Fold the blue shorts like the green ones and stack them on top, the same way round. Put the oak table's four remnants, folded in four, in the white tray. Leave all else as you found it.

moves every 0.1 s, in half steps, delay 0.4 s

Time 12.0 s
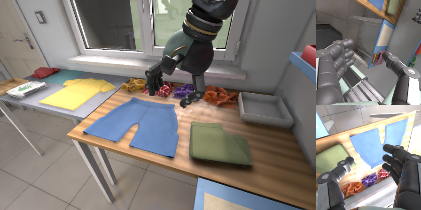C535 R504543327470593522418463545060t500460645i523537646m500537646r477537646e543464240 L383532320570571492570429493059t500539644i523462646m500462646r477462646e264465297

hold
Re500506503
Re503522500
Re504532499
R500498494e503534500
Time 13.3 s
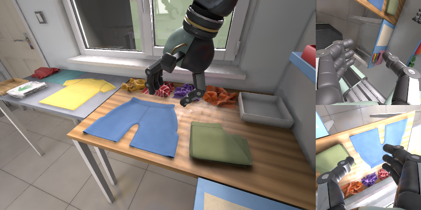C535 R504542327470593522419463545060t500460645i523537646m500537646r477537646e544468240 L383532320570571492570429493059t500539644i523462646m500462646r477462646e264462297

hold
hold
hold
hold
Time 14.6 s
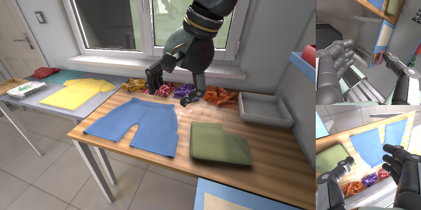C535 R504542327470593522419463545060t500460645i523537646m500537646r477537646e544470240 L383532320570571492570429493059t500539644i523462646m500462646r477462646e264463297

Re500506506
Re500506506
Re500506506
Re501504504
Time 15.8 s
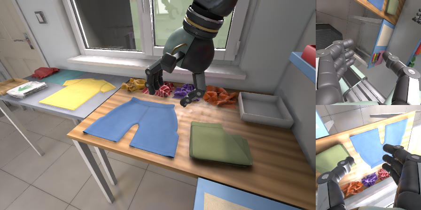C535 R504542327470593522419463545060t500460645i523537646m500537646r477537646e544470240 L383532320570571492570429493059t500539644i523462646m500462646r477462646e264463297

R408510538499488484500e487446609
R398510545499486479500e480430630
R395510548497486475500
R401508545497486472500
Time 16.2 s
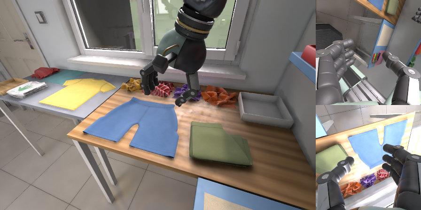C535 R501543328470593522418464544060t500460645i523537646m500537646r477537646e544472243 L383532320570571492570429493059t500539644i523462646m500462646r477462646e264462297

R410506540499488476500
R427508528500492486500
R432508523499492490500
R435508523499492490500e445476589
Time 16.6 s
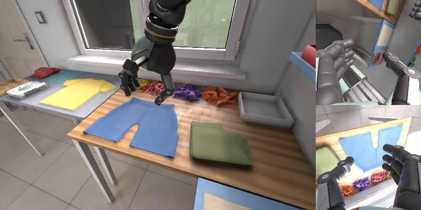C535 R486546334473594519414467538060t500460645i523537646m500537646r477537646e542468258 L383532320570571492571430493059t500539644i523462646m500462646r477462646e264463297

R434508527500492492500e437478586
R434508527501492490500
R431508527500490489500
R431510527499490490500
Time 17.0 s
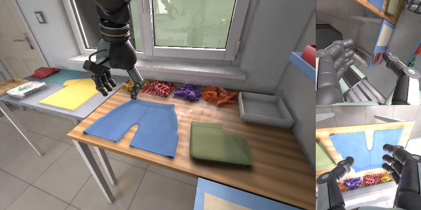C535 R468548342485598515407481532060t500460645i523537646m500537646r477537646e532457284 L383532320570571492570429493059t500539644i523462646m500462646r477462646e264462297

R431508527499492490500e418484568
R432508526499492490500e412480562 L501498496
R434506527500492492500e415490554
R436508524500492492500e419498547
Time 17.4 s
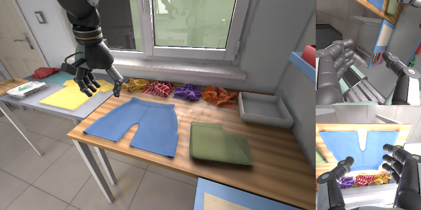C535 R453550348492599514404489525060t500460645i523537646m500537646r477537646e518453301 L383532320570571492570429493059t500539644i523462646m500462646r477462646e264463297

R451506518500494492500
R465504513500496494500
R483500506
hold
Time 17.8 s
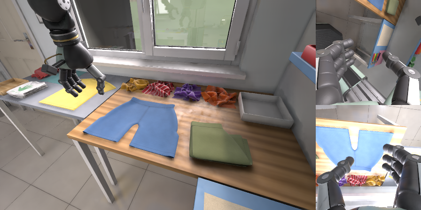C535 R438553355498599512402496519060t500460645i523537646m500537646r477537646e500450315 L383532320570571492570429493059t500539644i523462646m500462646r477462646e264462297

hold
hold
hold
hold
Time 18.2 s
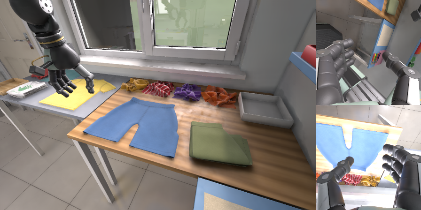C535 R430554358502599512401500516060t500460645i523537646m500537646r477537646e489450320 L383532320570571492570429493059t500539644i523462646m500462646r477462646e264463297

R503498497
hold
hold
R503498497
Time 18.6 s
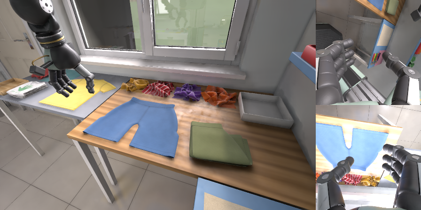C535 R430554358502599512401500516060t500460645i523537646m500537646r477537646e489450320 L383532320570571492570429493059t500539644i523462646m500462646r477462646e264463297

hold
hold
R493498501 L494502497501500504500
R479498507 L486510497503500511500
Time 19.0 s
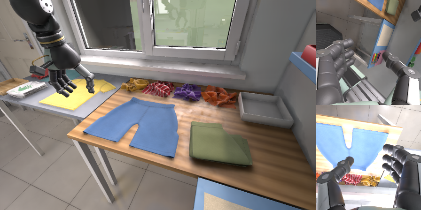C535 R430554358502599512401500516060t500460645i523537646m500537646r477537646e489450320 L383532320570571492570429493059t500539644i523462646m500462646r477462646e264463297

R460496514 L473518499503502520500
R445494518 L460524497503502528500
R435494523 L452528497506502534500
R434496524 L453530496506502534500
R434494524e428504516 L453532496504502535500
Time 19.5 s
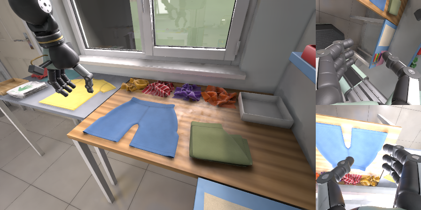C535 R428554359502599512401500516060t500460645i523537646m500537646r477537646e487451321 L381533320567573493573432492059t500539644i523462646m500462646r477462646e264462297

R436494524e426500511 L455532497504502535500
R436494524 L455530497506502537500
R436494524 L453532496504502535500
R436494524 L453532496504502535500
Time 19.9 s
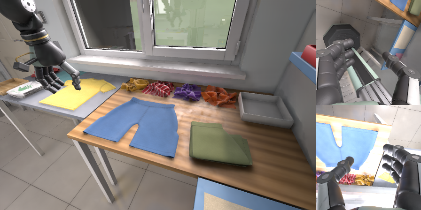C535 R414553364502599512401500516060t500460645i523537646m500537646r477537646e474452325 L371540320549587494586451489059t500539644i523462646m500462646r477462646e267458301

R436494524 L453532496506502534500
R443494520 L462528496506502531500
R456494516 L470522496504502524500
R476496507 L484510499503500514500
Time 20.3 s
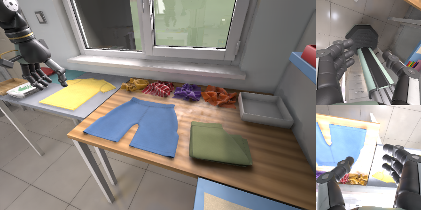C535 R400552370502599511401500516060t500460645i523537646m500537646r477537646e458452327 L360547320525597497596475486059t500539644i523462646m500462646r477462646e273454308

L496502496
L501500496500500503500
hold
R501498499
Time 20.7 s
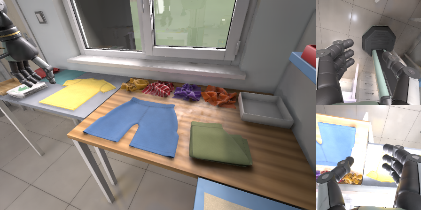C535 R387551375502599511401500516060t500460645i523537646m500537646r477537646e444455327 L350554319503600500599497484059t500539644i523462646m500462646r477462646e282451317

hold
hold
L506496497
hold
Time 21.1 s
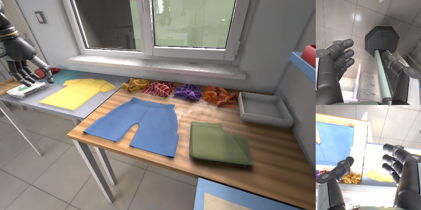C535 R386551375502599512401500516060t500460645i523537646m500537646r477537646e443455327 L349554319500600500599500484059t500539644i523462646m500462646r477462646e283451318

hold
hold
hold
hold
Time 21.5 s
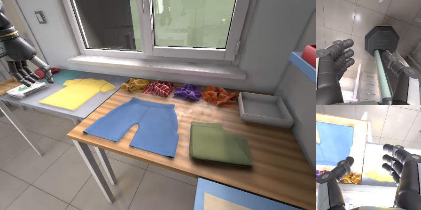C535 R386551376502599512401500516060t500460645i523537646m500537646r477537646e443455327 L349554319500600500599500484059t500539644i523462646m500462646r477462646e284451318

B505497497
B513492493
B523486488
B531480483
B538475479
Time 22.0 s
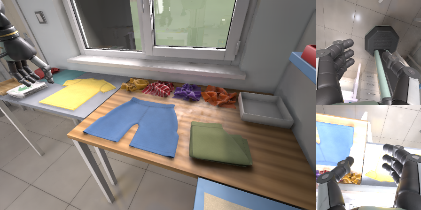C535 R386551376502599512401500516060t500460645i523537646m500537646r477537646e443455327 L350554319500600500599500484059t500539644i523462646m500462646r477462646e284451318

B544472475
B548470473
L500498494 B549468473
B549468473
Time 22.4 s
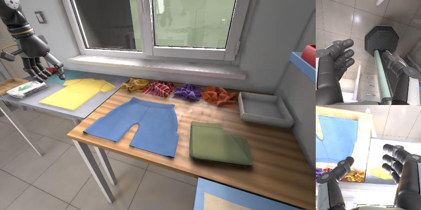C535 R397551384503599512402500519060t500460645i523537646m500537646r477537646e453455333 L359554329501600500598499481059t500539644i523462646m500462646r477462646e294451331

B547469473
B545471474
B539475478
B534479481
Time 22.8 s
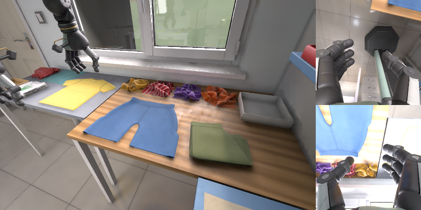C535 R425552402503599511404500527060t500460645i523537646m500537646r477537646e476455347 L383554350500600500596500473059t500539644i523462646m500462646r477462646e317451357

B525485486
B516490491
B507496496
hold
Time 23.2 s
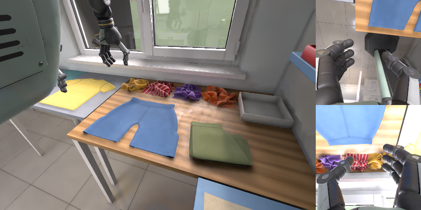C535 R453552418504599511406500534060t500460645i523537646m500537646r477537646e499455359 L407554369500600500594500466059t500539644i523462646m500462646r477462646e341451380

hold
hold
hold
hold
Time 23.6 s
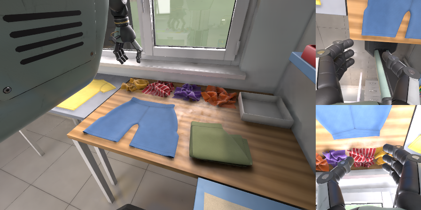C535 R464552423504599511407500537060t500460645i523537646m500537646r477537646e509455363 L417554376500600500593500463059t500539644i523462646m500462646r477462646e351451389

hold
hold
hold
hold
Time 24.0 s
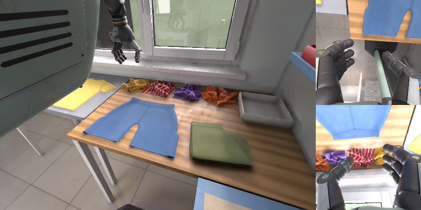C535 R463551422505599511407500537060t500460645i523537646m500537646r477537646e508455363 L415554375501600500593500463059t500539644i523462646m500462646r477462646e351451389

hold
R503504497e496510501 L503504497e500508500
R503516497e496520501 L503516497e500518500
R503530497e496534501 L501528499e500532500
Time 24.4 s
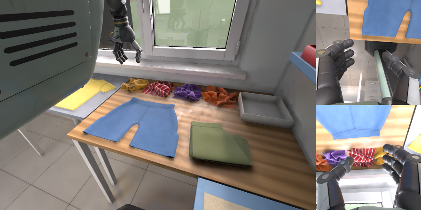C535 R464551423504599511407500537060t500460645i523537646m500537646r477537646e508455363 L416554375500600500593500463059t500539644i523462646m500462646r477462646e351451389

R501540499e496542501 L501540499e500542500
R500550497e496550501 L500550497e501550501
R501550496e496552501 L500550497e503550503
R501544496e497548503 L503544497e501546501
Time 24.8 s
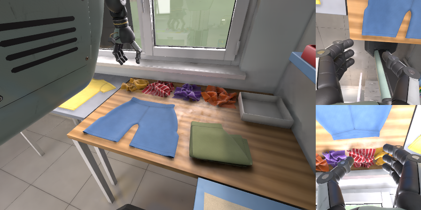C535 R464553423504599511407500537060t500460645i523537646m500537646r477537646e508457363 L416556375500600500593500463059t500539644i523462646m500462646r477462646e351453389

R503538497e497544500 L503540497e500542500
R503538497e497544500 L501538496e499542499
R501542496e496548501 L500540497e497546500
R500538497e496544501 L501538499e497542500
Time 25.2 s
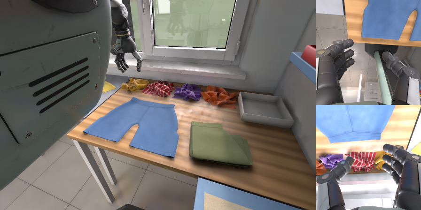C535 R464564423504599511407500537060t500460645i523537646m500537646r477537646e508467363 L416566375500600500593500463059t500539644i523462646m500462646r477462646e352463390

R500536497e496542501 L501538499e500540500
R503538497e496542501 L500538497e500540500
R503536497e497540500 L501536496e500540500
R500538497e496542501 L501538496e500542500
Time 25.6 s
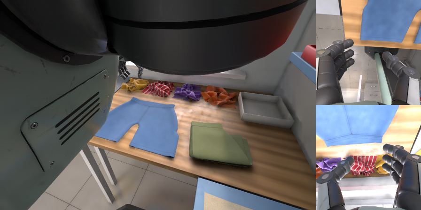C535 R464573423504599511407500537060t500460645i523537646m500537646r477537646e508476363 L416575375500600500593500463059t500539644i523462646m500462646r477462646e352472390

R500536497e496542501 L501536499e499540499
R501532496e497540500 L501532499e497536497
R503522497e499532499 L500522497e496530496
L500508497
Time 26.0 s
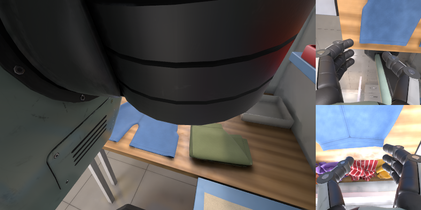C535 R464581423504599511407500537060t500460645i523537646m500537646r477537646e508484363 L416584375500600500593500463059t500539644i523462646m500462646r477462646e352480390

L503500497
hold
hold
hold
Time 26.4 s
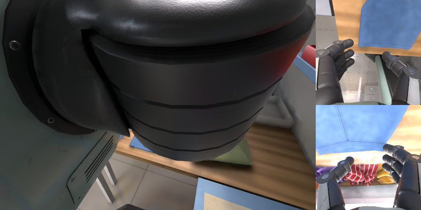C535 R464589423504599511407500537060t500460645i523537646m500537646r477537646e508492363 L416591375500600500593500463059t500539644i523462646m500462646r477462646e351488389

R489518511501500501500 L494516503
R476540524 L486534506
R466558534501498504500 L480550509
R463566540503498506500 L480558511
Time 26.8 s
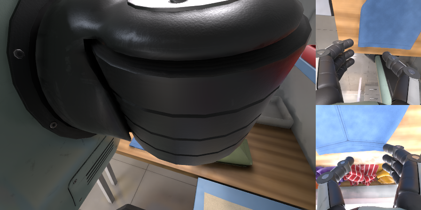C535 R464589423504599511407500537060t500460645i523537646m500537646r477537646e508492363 L416591375500600500593500463059t500539644i523462646m500462646r477462646e352488389

R473562530503500506500 L486554509
R484552516504500504500 L492548503
R497540506 L497538497e496540501
R501534499 L500532497e499538501
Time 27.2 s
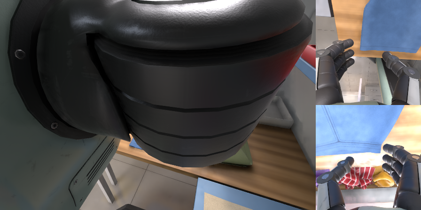C535 R459597428503599511407498537060t500460645i523537646m500537646r477537646e501499364 L413598377500600500593500463059t500539644i523462646m500462646r477462646e349493389

R500520497 L501522499e499520501
R500512497 L501512499e501510501
Le500504500
hold
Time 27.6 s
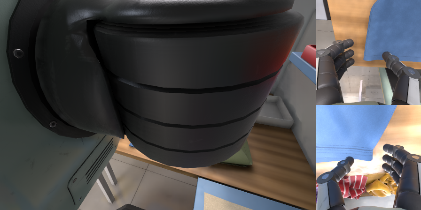C535 R455609432500599513407495536060t500460645i523537646m500537646r477537646e493510364 L411609378500600500593500463059t500539644i523462646m500462646r477462646e348502390

hold
hold
hold
hold
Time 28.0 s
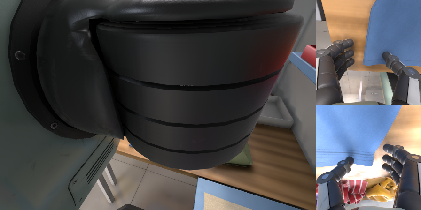C535 R455612433500599513407495536060t500460645i523537646m500537646r477537646e492512364 L411613378500600500593500463059t500539644i523462646m500462646r477462646e348505390

R503498494
hold
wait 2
R501500496 L501502499
R501502496 L501504499
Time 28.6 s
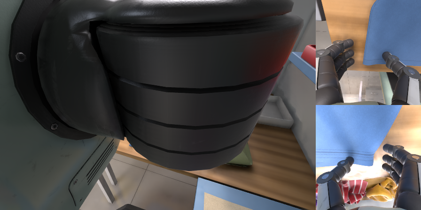C535 R455612432500599513407495536060t500460645i523537646m500537646r477537646e493512364 L411613378501600500593500463059t500539644i523462646m500462646r477462646e348505390

R501504496 L501504499
R503504497 L501504499
hold
Lt500501501
hold
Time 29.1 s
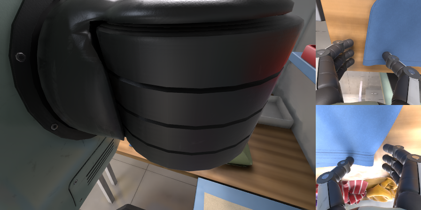C535 R455613432500599513407495536060t500460645i523537646m500537646r477537646e493512364 L411613378500600500593500463059t500539644i523462646m500462646r477462646e348505390

hold
R500502497 L500504497
R500506497 Lt500502500
L501506499
hold
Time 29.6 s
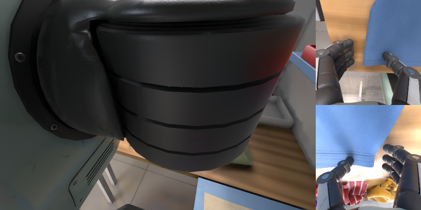C535 R455613432500599513407495536060t500460645i523537646m500537646r477537646e492513364 L411613378501600500593499463059t500539645i523462646m500462646r477462646e348505390

Lt500502501r500500501
hold
Rt500502500i500498500m500498500r500498500 Lt500499500i500502500m500502500r500502500
Rt500505500i500495500m500495500r500495500 Lt500495500i500505500m500505500r500505500
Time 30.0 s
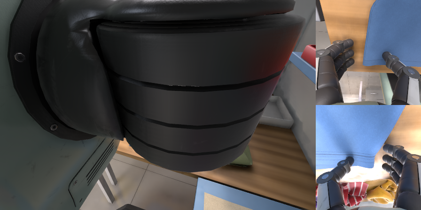C535 R455614432500599513407495537060t500460645i523537646m500537646r477537646e492514364 L411613378501600500593499463059t500539645i523462646m500462646r477462646e348505390

hold
R500502497t500505500i500495500m500495500r500495500 Li500505500m500505500
Rt500505500i500495500m500495500r500495500 Lt500495500i500505500m500505500r500505500
R500500497t500505500i500495500m500495500r500495500 Lt500495500i500505500m500505500r500505500
Rt500505500i500495500m500495500r500495500 Li500505500m500505500
Rt500505500i500495500m500495500r500495500 Lt500495500i500505500m500505500r500505500
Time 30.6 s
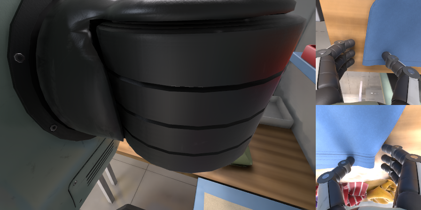C535 R455614432500599513407495536054t500462645i523534646m500534646r477534646e492514364 L411613378501600500593499463055t500537645i523466647m500465646r477463646e348505390

Rt500505500i500495500m500495500r500495500 Li500505500m500505500r500505500
Rt500505500i500495500m500495500r500495500 Lt500495500i500505500m500505500r500505500
Rt500505500i500495500m500495500r500495500 Lt500495500i500505500m500505500r500505500
Rt500505500i500495500m500495500r500495500 Lt500495500i500505500m500505500r500505500
